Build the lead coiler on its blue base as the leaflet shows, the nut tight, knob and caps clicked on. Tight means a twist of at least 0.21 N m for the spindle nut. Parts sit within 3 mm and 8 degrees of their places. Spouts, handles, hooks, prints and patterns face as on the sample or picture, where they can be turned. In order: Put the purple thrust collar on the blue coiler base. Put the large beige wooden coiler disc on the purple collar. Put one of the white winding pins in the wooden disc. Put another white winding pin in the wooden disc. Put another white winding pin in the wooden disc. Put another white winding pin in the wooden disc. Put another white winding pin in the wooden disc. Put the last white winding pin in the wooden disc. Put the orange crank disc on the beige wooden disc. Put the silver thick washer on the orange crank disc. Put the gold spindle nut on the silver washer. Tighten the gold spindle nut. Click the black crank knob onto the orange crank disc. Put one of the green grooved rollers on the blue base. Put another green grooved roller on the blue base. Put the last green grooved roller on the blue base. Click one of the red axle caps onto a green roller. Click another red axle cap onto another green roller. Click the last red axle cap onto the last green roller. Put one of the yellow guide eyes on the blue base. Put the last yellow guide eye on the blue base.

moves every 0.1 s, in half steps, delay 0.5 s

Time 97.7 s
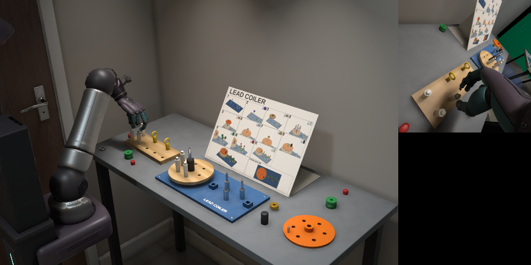C526 R427707697500600500589500454028t515525625i524568625m506568625r490540566l479539559e412631623

Rt500504500i500496500m500495500
Rt500505500i500496500m500495500
Rt500505500i500496500m500495500
Rt500500499i500496500m500500499
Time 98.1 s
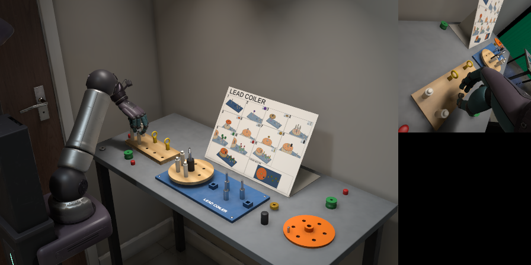C526 R427713697500600500589500454019t515531625i524565625m506564625r490540566l479539559e412633624

Ri500495500m500500499
Ri500495500
Rt500505499i499500499m500497499
Rt501511498i499499499m500495499r500500498l500500499
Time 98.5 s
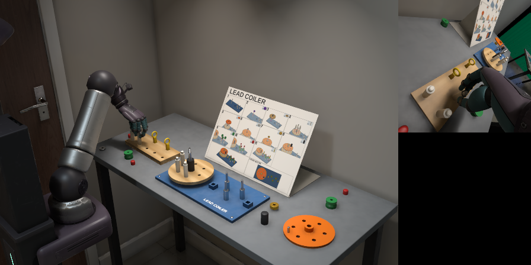C526 R427715697500600499589500454011t515534625i524560625m506559626r490540566l479539559e412633625

Rt501509498i499501499m500497499r500500497l500500497
Ri499498499m500496499
Rt500508498i499496499r500500497
R500490498m499495498r500500497l501501498
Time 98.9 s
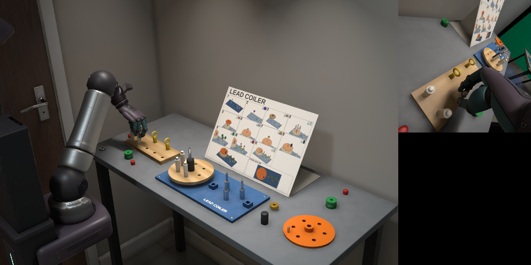C526 R427715697500600499589500454010t515533624i524557625m506559625r490540566l479539559e412633625

R500474498l501501498e503496495
R503462495500494500500t500509498m500494498r500500497l501501498e503488486
R509462490500482500500l500500498e506476473
R520466476500470500500t500509497r500500497l500500498e510462455
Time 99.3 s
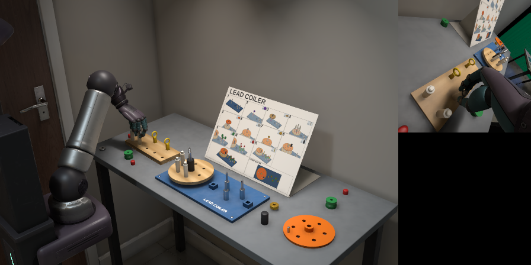C526 R427715697500600499589500454009t516535624i523558625m507559626r491540562l478540556e412633625

R538470460502460500500m499494497r499501498l500500498e516448432
R559472440502456500500t500510497i499496498m499494497l500501498e519440408
R580472422502454500500r499501499e517434391
R591476408500458500500t501511496i499495498r500501499e513438382
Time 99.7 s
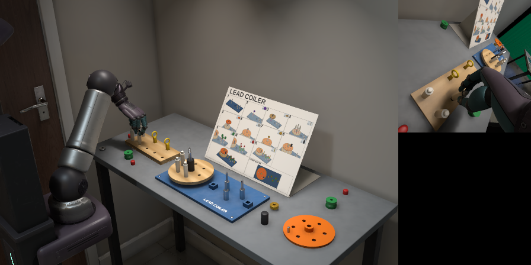C526 R428710696500600499591500458009t515535625i523558625m507559626r491540559l479540554e413631623

R599478402500462498500m500494497r500501499e505442382
R600482398500466498500r500501499
R602482398500468500500t500511497r500501499
R600484398500470500500
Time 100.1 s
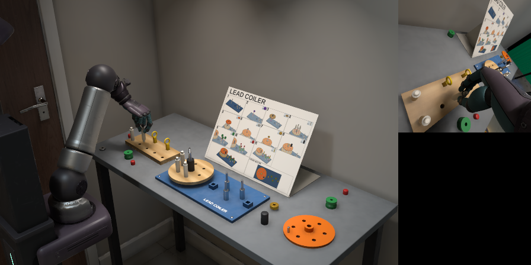C526 R438706687500600500598500482008t515535625i523558625m506559625r490541557l478541552e416622609

R602486398500472500500
R602488398500470500500
R602490398500466500500
R599492400500462500500
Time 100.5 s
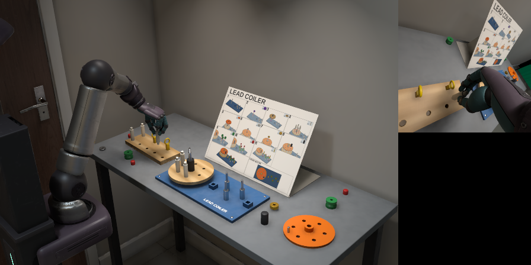C526 R453703673500600500600500500008t516535624i523558625m506558625r490542556l478541551e416613590

R594496407500458498500e493492441
R578504420500454498500
R559510440500452498500
R538518460500460500500
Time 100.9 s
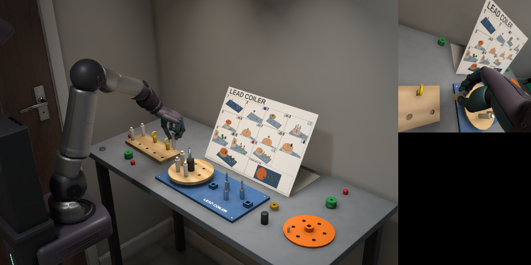C526 R472701655499600500598501520008t516535624i523558625m506558625r490542556l478541551e412608577

R520524478500472500500
R509522490502484500500
R501516496
R499506498t499511496r500501500
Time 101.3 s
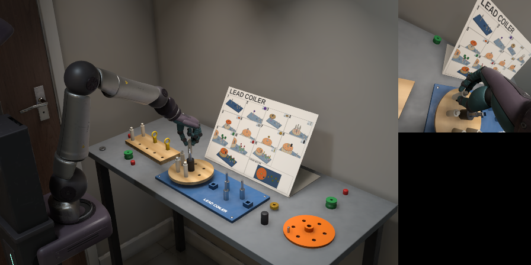C526 R485702642500600500589500545008t516535624i523558625m506558625r490542556l478541551e412608568

hold
hold
hold
hold
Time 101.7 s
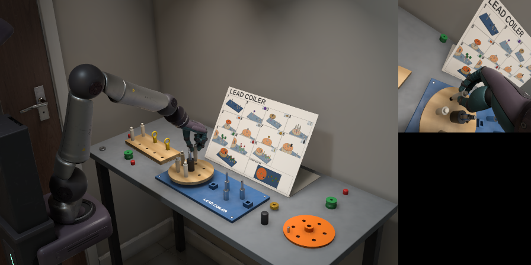C526 R487705641499600501585500553008t516535624i523558625m506558625r490542556l478541551e416609565

hold
R496502499499500496500t500515495i499493498m500491496
R494506499498500491500t500516495
R494512499
R496516499
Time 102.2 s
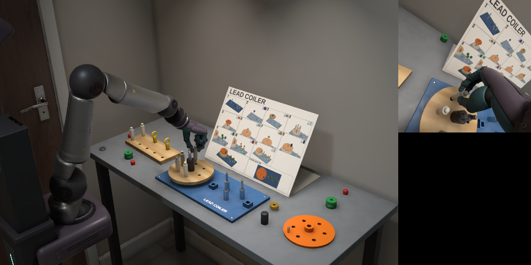C526 R487706641499600501585500553008t515535624i523558625m506559625r490543556l478541551e416609565

R498514500
R499510498
hold
hold
R499502498
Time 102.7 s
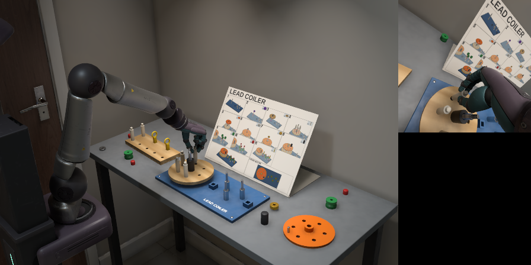C526 R486707641503600500585498553008t515535624i524557625m507559625r490543556l478541551e415608567

hold
R499506498
R499514498
R497522497
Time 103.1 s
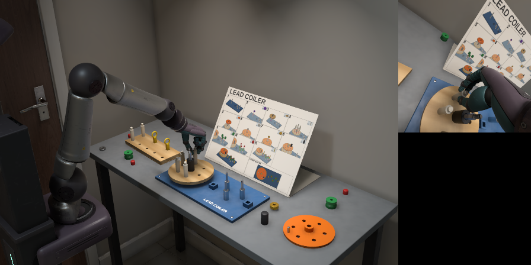C526 R486708641503600500585497553008t515535624i524557625m507559625r490543556l478541551e415608567

R497526497
R497526497
hold
hold
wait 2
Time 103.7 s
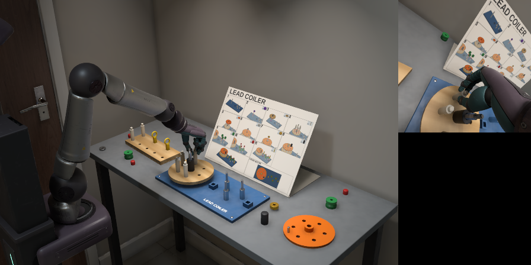C526 R486710641503600500585497553008t515535624i524557625m507558625r490543556l478541551e415609568

R499506496t500508498i499497499m499495498
R499498496t501500500i500501500m500499500
R501480496t500498500i500502500m500502500
R499462498t500499500i500501500m501501500
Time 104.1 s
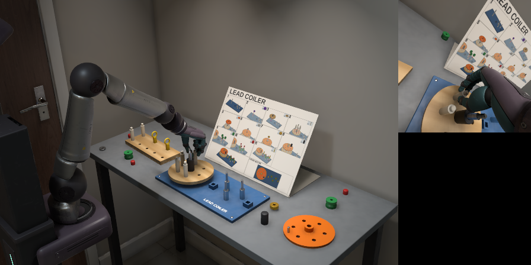C526 R486711641504600500585497553007t515536624i524557625m507559625r490543556l478541551e416609569

R497450503500508500500t500498500i500502500m500503500
R489450512500518500500t500496500i500504500m500504500
R471462538500530500500t500492500i500509500m500507500r500498504l500499504
R449470568500538502500r500499503l500499503
R429480594500540502500m500504500r500498507l500498506e509506549
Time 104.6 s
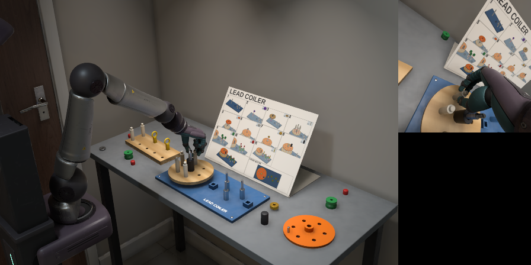C526 R486709641503600500585498553012t515533625i524559625m506560625r490543556l478541551e415609567

R420488607500538500500e524514557
R414494612500532500500r500500504l501499504
R414496615500528500500r500500502
R414500615502524500500r500500502l501500502
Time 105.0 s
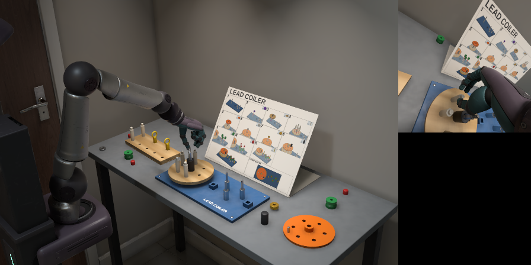C526 R482702646503600499591498541025t515527625i524566625m507566625r490541559l478540554e411607570

R414502615502522500500l500500501
R414504615502520500500
R412504615500520500500
R412504615500522500500e509554613
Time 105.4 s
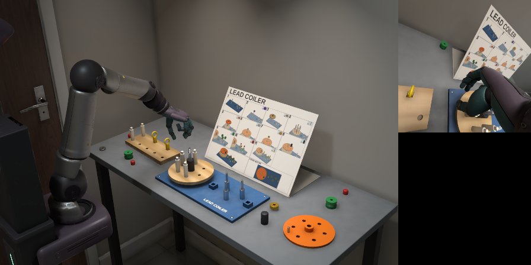C526 R467700666502600498598499521028t515525625i524568625m506568625r490541564l479539559e415610580

R412506615500524500500e499564619
R414508613502528500500e490574623
R416512614501530502500
R420516605502536500500
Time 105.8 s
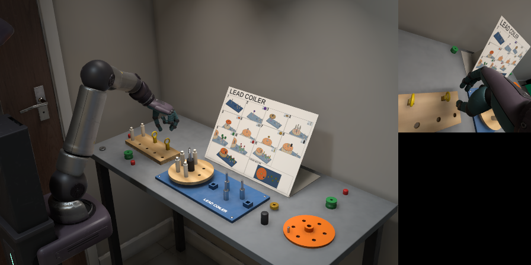C526 R454701684501600499599499510028t515525625i524568625m506568625r490541565l479539559e418616596

R429520592502540500500
R448522564502538500500
R469518536502530500500
R489510514502518500500
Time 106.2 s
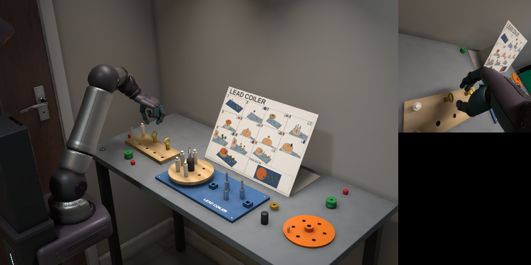C526 R439702703501600499600499495028t515525625i524568625m506568625r490541565l479539559e416627616

hold
hold
hold
R499498498500500500500
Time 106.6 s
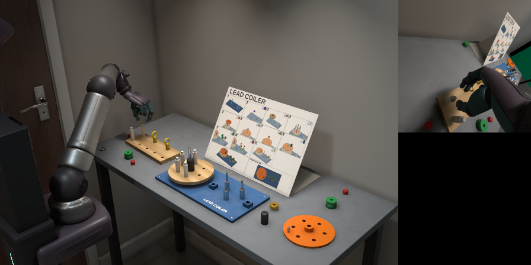C526 R429706716500600499596499474028t515525625i524568625m506568625r490541565l479539559e409641633

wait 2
R501518496
R501536496t500506500i500496500m500496501
R501548494
R501546496502500500500t500506500i500496500m500496500
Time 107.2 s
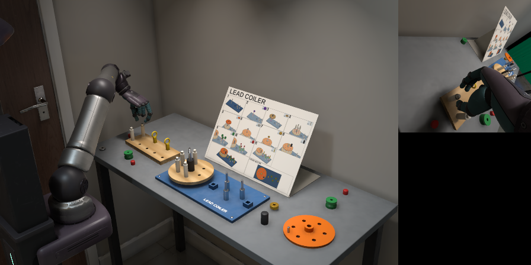C526 R429706716500600499595500470028t515525625i524568625m506568625r490541565l479539559e408643634

R501530496t500505500i500495500m500494500
Rt500505500m500494500
Rt500505500i500495500m500495500
Rt500501500i500495500
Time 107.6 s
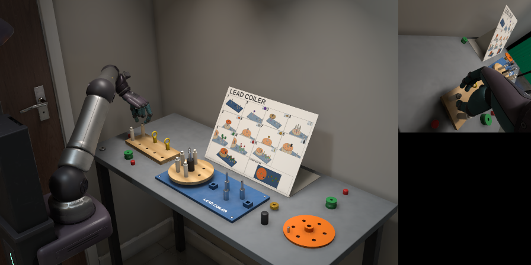C526 R429710716500600499595499470024t515528625i524566625m506566625r490541565l479539559e409644635

Rt500500499i500495500m500499499
R499500498i500495500
Rt500505499i500499500m500498499
Rt501510498i499499499m500496499r500500499l500500499
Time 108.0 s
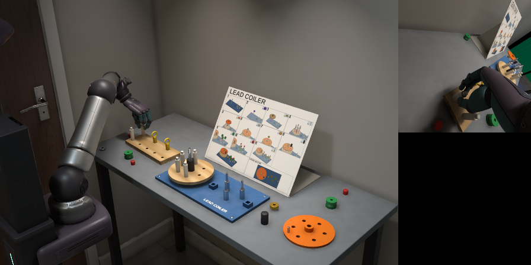C526 R429715716500600500595500470012t515533625i524561625m507560626r490541565l479539559e409645635

Rt501512497i499498498m500495498r500500497l501500497
Rt501510497
Ri499496499r500500497
Ri499496499m499494498r500500497l501500497
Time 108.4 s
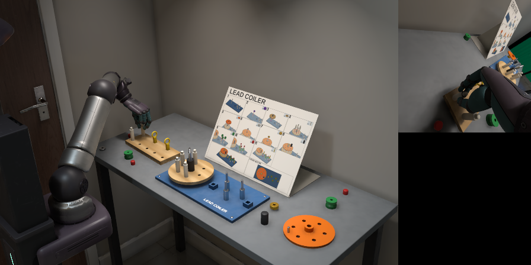C526 R429715716500600500595500470011t515532624i524556626m507559625r490541565l479539559e409645635

R501488496
R501472496r500500497
R501446494500502500500t501510497i499495498r500500497l500500498e501490494
R504418491500504500500
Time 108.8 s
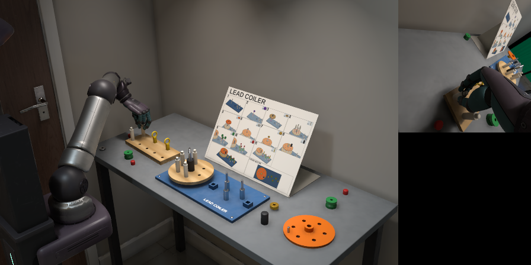C526 R429715716500600500595500470009t515535624i524558625m507560625r490541562l479539557e409645635

R514398475500506500500r499501498l500501498
R527388453500506500500r499501498
R542394428500506500500l500501499
R555412406500506500500t500511497r500501499l500501499
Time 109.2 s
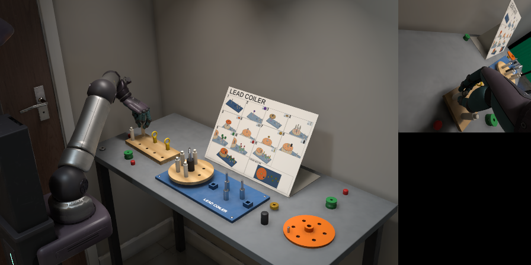C526 R429712716500600500595500470008t515535624i524557625m506559626r491540559l479539554e409644635

R563436389500506500500e533422403
R569458381500506500500m500494497r500502499l500501499
R572474375500506500500t501512496i499495498m500493497
R573486373
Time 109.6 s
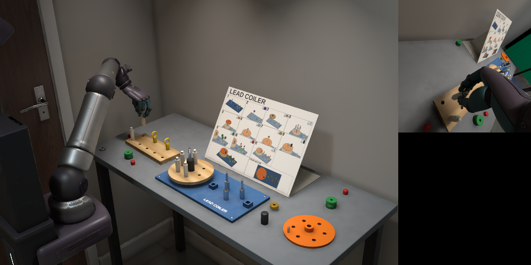C526 R433695710500600500594500467008t515535624i524557625m506559626r490541557l479540552e410636628

R575494372500504500500
R577496372500504500500
R578498375500506500500e493460408
R580498377e491468416
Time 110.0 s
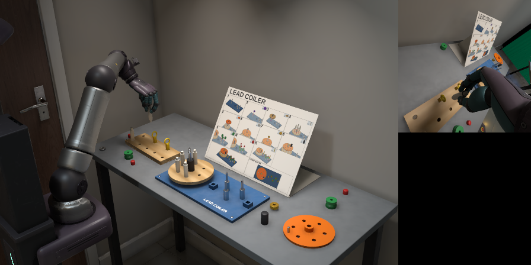C526 R446686690500600500593500464008t515535624i524557625m506559625r490543556l478541551e415623611

R583498380500506500500
R587498383
R592498386500506500500
R598500389498506500500
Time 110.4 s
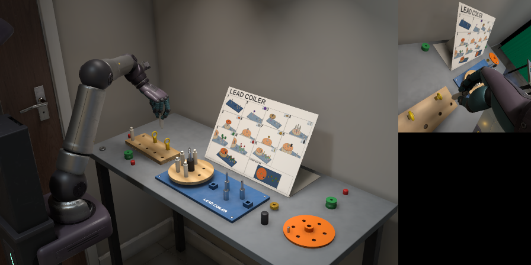C526 R459686669500600501592500461008t515535624i524557625m506559626r490543556l478541551e414614594

R600508396498506500500
R601526402500506500500
R589554418500506500500
R568584436500506500500
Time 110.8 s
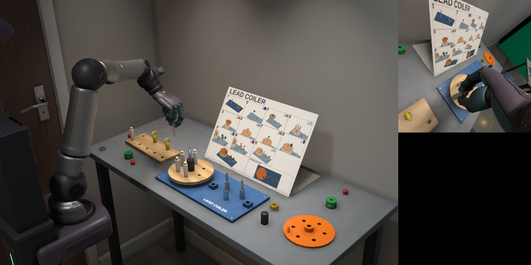C526 R471686652500600501591500459008t515535624i524557625m506559626r490543556l478541551e412610582

R543596459500506500500e545516510
R521588478e540516511
R509562490
R501534496
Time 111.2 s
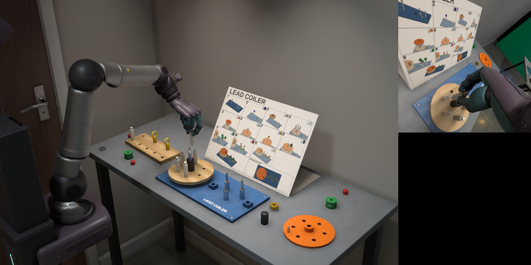C526 R488689637500600500590501456008t515535624i524557625m506559626r490543556l478541551e413609578

hold
hold
hold
hold
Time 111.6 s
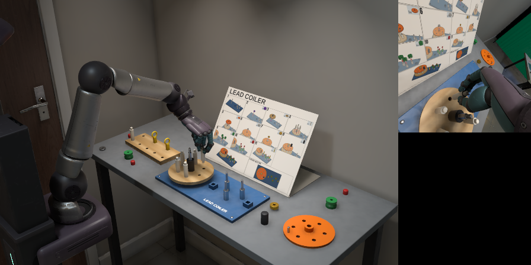C526 R494704632499600500589501454008t515535624i524557625m506559626r490543556l478541551e420612580

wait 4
R498500501496500499500t501515495i499493498m499491496
R497504503492500500500t501516495
R497506503t501517494i498492497
R500508500
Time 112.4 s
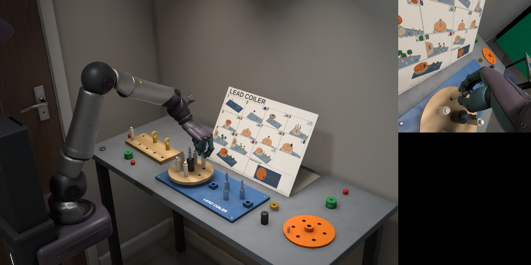C526 R494706632500600500589500454008t515535624i524557625m506559626r490543556l478541551e420612580

R500510500
R499512498
R498510500
R499506498
hold
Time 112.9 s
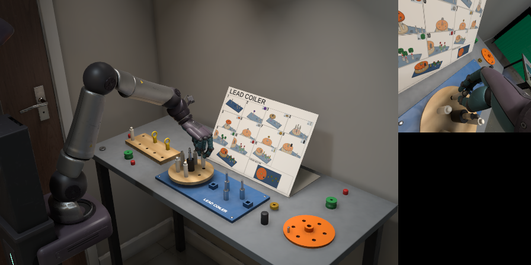C526 R494707632499600497589499454007t515536624i523557625m506559625r490543556l478541551e421613582

hold
R499510498
R498518500
R498526500
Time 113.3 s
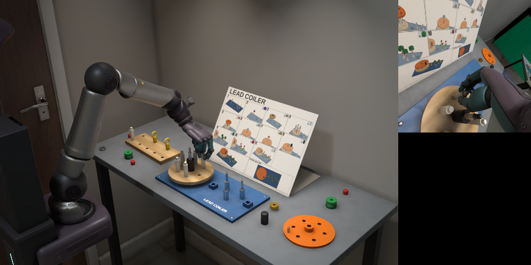C526 R494708632500600496589499454007t515536624i523557625m505559625r490543556l478541551e422613582

R496528499
R497524497
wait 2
R499506496t501512496i499494498m500493497
R499496496t500504499i500498499m500497499
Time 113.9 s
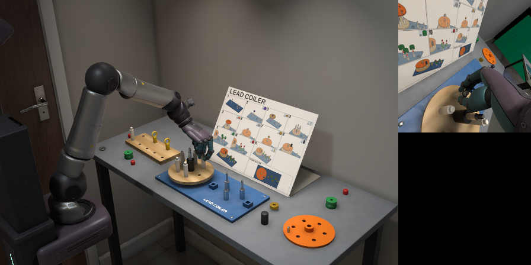C526 R494710632500600497589498454007t515536624i523557625m505559625r490543556l478541551e423614583

R499482496t500499500i500501500m500501500
R498464500
R490444506500498500500t500498500i500503500m500503500
R477434519502496500500t500496500i500505500m500504500
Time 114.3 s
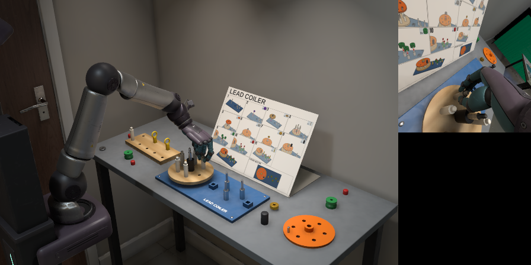C526 R494711632500600497589498454007t514536624i523557625m505559625r490543556l478541551e423614583

R453442544502494500500t500491500i500509500m500508500r500499502l501498502
R428458570502492500500r500498506l500498505
R414472587t501495500m501504500r500498504e487500520
R406482593500494500500i500502501r500497504e494504527
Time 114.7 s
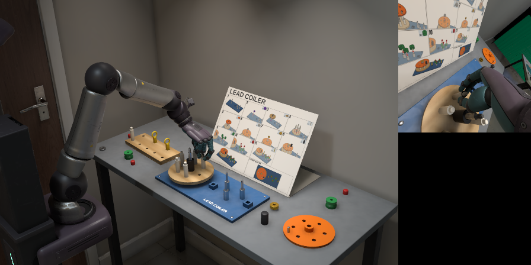C526 R493705633500600496589499454012t514534624i523559625m505561625r490543556l478541551e421613582

R404488595502494500500r500499505l500501503e500508535
R404490597i500501500e500510543
R404492595502496500500l501500503e501514549
R404496595e501518556
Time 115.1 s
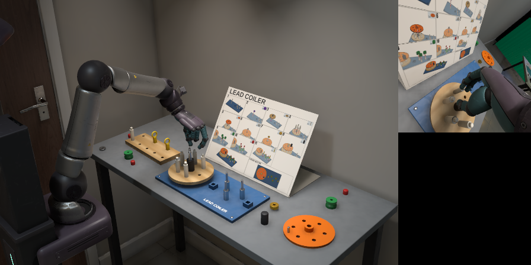C526 R484698642500600497590499457027t514526624i523567625m506568625r490541560l478539555e416611583

R404498595500496500500r500500501e502524560
R404500595
R404500595502496500500l500500501
R404502595502496500500
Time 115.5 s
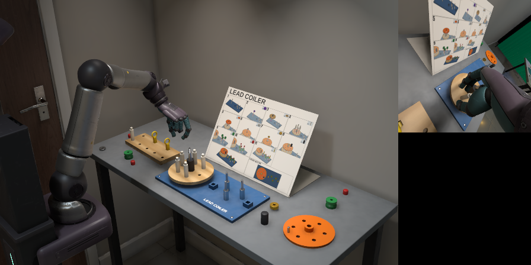C526 R466696660500600498592499460028t515525624i523568625m506568625r490540565l478540558e416613589

R404504595
R404506595502496499500
R404510595502494499500e482548584
R406514593
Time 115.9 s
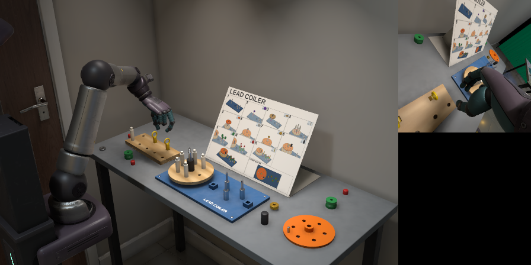C526 R450697676500600498592499462028t515525624i523568625m506568625r490540566l479539559e416617600

R409524590502494500500
R415532585502492500500
R431540566502492500500
R453542542502492500500
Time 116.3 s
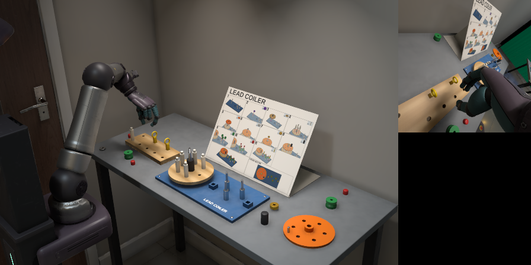C526 R434698692501600499593499464028t515525624i523568625m506568625r490540566l479539560e413623613

R477530519
hold
hold
hold
